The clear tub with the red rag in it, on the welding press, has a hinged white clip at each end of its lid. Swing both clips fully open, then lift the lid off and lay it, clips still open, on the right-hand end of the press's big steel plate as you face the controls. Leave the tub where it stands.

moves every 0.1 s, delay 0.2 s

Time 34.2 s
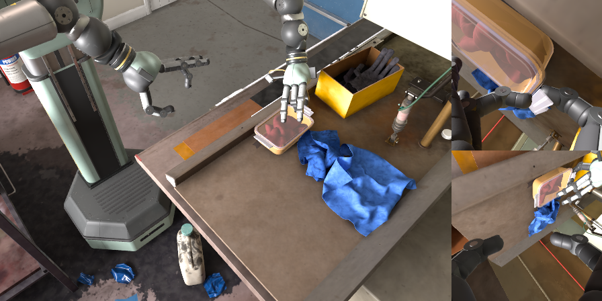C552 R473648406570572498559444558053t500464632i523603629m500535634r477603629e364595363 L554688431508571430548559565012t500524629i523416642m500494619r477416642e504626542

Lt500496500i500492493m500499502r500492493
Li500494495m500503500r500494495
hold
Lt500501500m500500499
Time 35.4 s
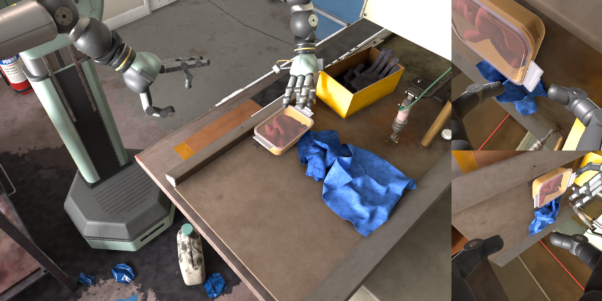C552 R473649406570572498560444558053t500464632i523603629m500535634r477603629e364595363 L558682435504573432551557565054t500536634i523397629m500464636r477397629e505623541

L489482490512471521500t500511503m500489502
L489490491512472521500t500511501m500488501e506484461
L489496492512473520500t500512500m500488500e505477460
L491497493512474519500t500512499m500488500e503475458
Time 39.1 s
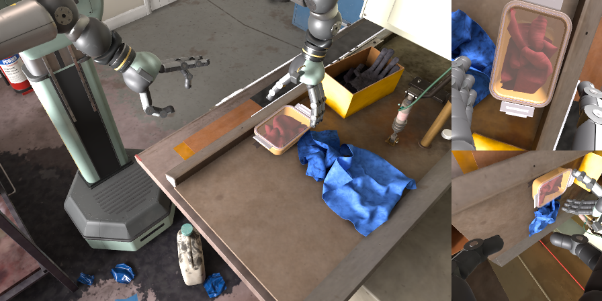C552 R473648406570572498560444558053t500464632i523603629m500535634r477603629e364595363 L545674425478595476422497562126t500574646i523427647m500428647r477427647e501599487

L486518490501499504500t500503498i500499499m500498499r500499499e495508486
L491519496501500502500m500499499e495510488
L495516499501500501500e495509490
L497512500e497509492
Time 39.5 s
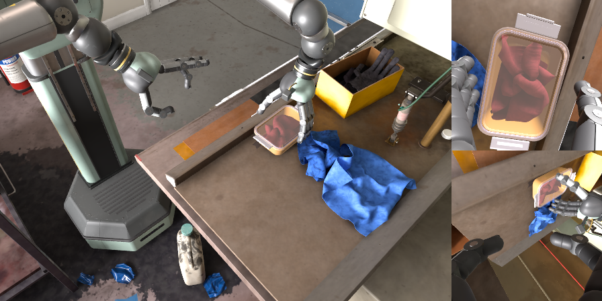C552 R473649406570572498560444558053t500464632i523603629m500535634r477603629e364595363 L538681418472594478422491562123t500571647i523430647m500430648r477430647e499601481

L497507501e496507495
hold
hold
Lr500501500
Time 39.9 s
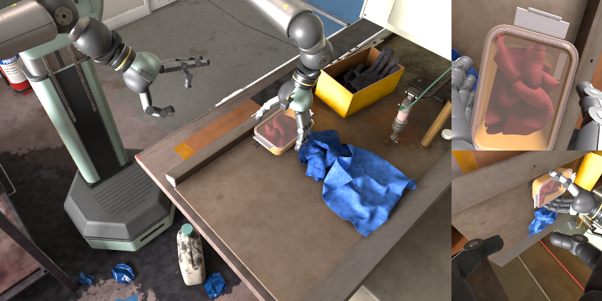C552 R473649406570572498560444558053t500464632i523603629m500535634r477603629e364595363 L538687417471593479422489562126t500573645i523429647m500429647r477428647e499603480

hold
hold
L498499501
L498498502
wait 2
L498499501
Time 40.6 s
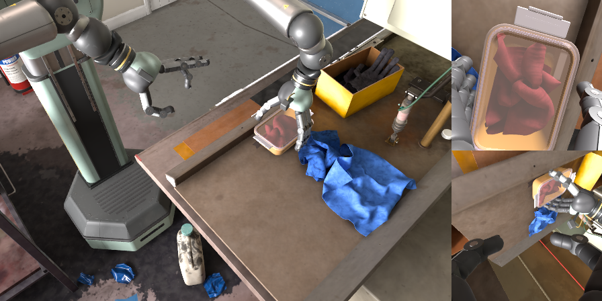C552 R473649406570572498560444558053t500464632i523603629m500535634r477603629e364595363 L538687417471594479422490562126t500573645i523429647m500429647r477429646e499603480

hold
Lt500496500i500503500m500503500r500504500
Lt500494500i500505500m500505500r500506500
Li500505500m500505500r500505500
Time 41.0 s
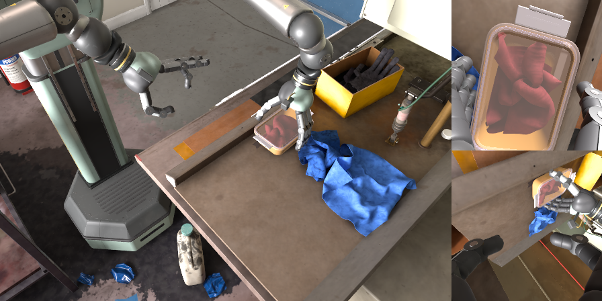C552 R473649406570572498560444558053t500464632i523603629m500535634r477603629e364595363 L538687417471594479422490562126t500573645i523429647m500429647r477429646e499603480

Lt500496500i500504500m500505500r500505500
Lt500497500i500504500m500505500r500505500
Li500504500m500504500r500505500
Lt500497500i500504500m500504500r500505500
Lt500502500i500504500m500504500r500499500
Lt500502500i500504500m500504500
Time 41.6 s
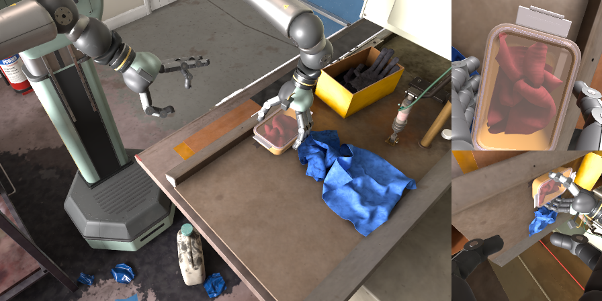C552 R473649406570572498560444558053t500464632i523603629m500535634r477603629e364595363 L538687417471594479422490562109t500566645i523438647m500439647r477439646e499603480

Li500504500m500505500r500499500
Li500504500m500505500
Li500504500m500505500
Li500504500m500500499
Li500504500m500499500
Li500505500
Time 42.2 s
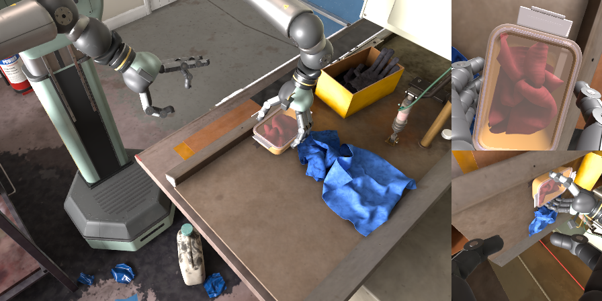C552 R473649406570572498560444558053t500464632i523603629m500535634r477603629e364595363 L538687417471594479422490562105t500568645i523445647m500446647r477439646e499603480

Lt500493501i500501500m500503501r500502501
Lt500481502i500506500m500509500r500508501
L497499501t500471502i500512501m500514501r500513502
Lt500468501i500517500m500516500r500514501
Lt500469500i500519500m500519500r500514501
Lt500469500
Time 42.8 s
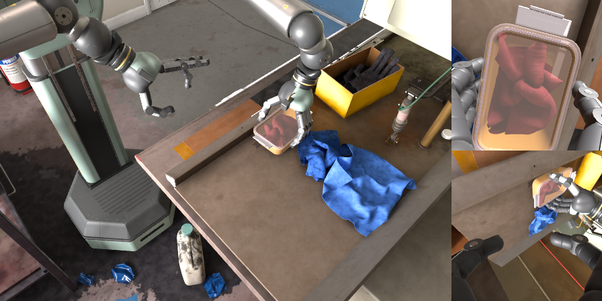C552 R473649406570572498560444558053t500464632i523603629m500535634r477603629e364595363 L538687417471594479422490562100t500564645i523446646m500446646r477442647e499603480

Lr500512501
hold
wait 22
L497499502497500503500
L498500502494499505500
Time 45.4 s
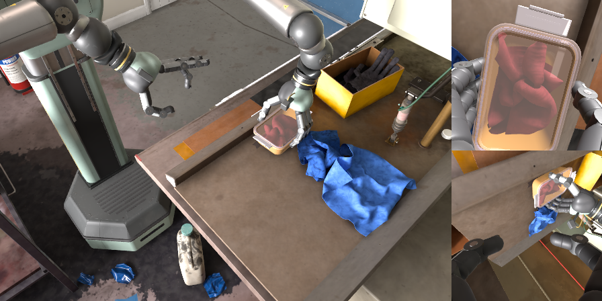C552 R473649406570572498560444558053t500464632i523603629m500535634r477603629e364595363 L538687417471594479422490562099t500564645i523447646m500447646r477444647e499603480

L499501503492499505500
L498500502492499505500
L498500502
L498501501498500502500
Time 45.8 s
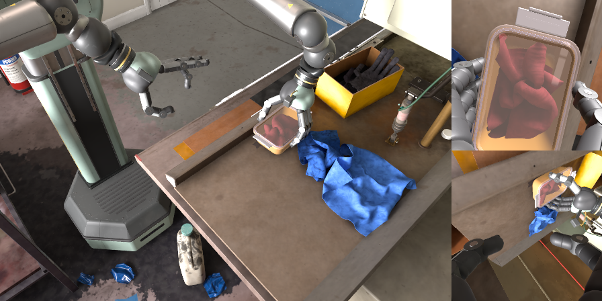C552 R473648406570572498559444558053t500464632i523603629m500535634r477603629e364595363 L538687417466589472422490562099t500564644i523447647m500448646r477445646e500605482

L497501501499500501500
hold
hold
L498500502496499503500
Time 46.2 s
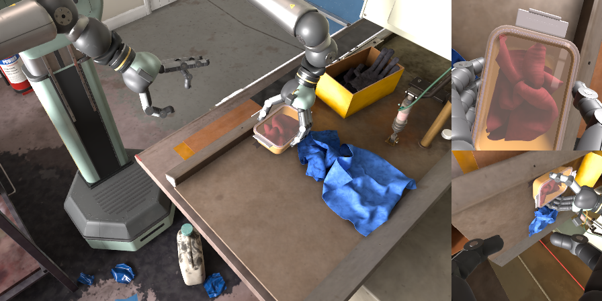C552 R473649406570572498560444558053t500464632i523603629m500535634r477603629e364595363 L538687417464588470422489562099t500564644i523447647m500448646r477444646e501606483

L498501502492499505500
L498502502490499507500
L499502503491499507500
L499502502494499504500
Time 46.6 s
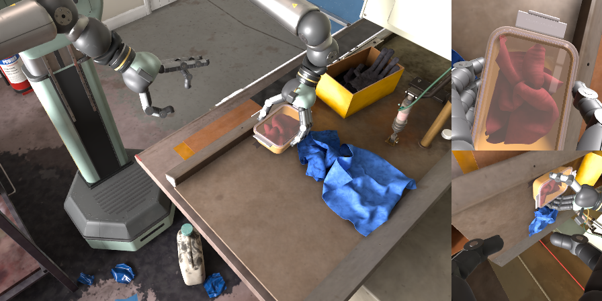C552 R473648406570572498559444558053t500464632i523603629m500535634r477603629e364595363 L538687417460584464422489562098t500564644i523447647m500448646r477445646e502607485

L498501502
hold
hold
L498502499500502500500
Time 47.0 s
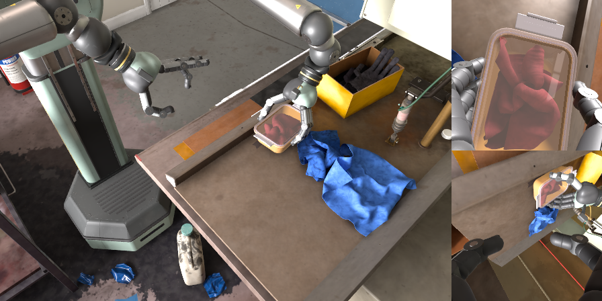C552 R473648406570572498559444558053t500464632i523603629m500535634r477603629e364595363 L538687418456580459422489562098t500564644i523447647m500448646r477445646e502610487

L499503497502504499500
L500502495503505499500
L500500495502505499500
L499500497501503499500
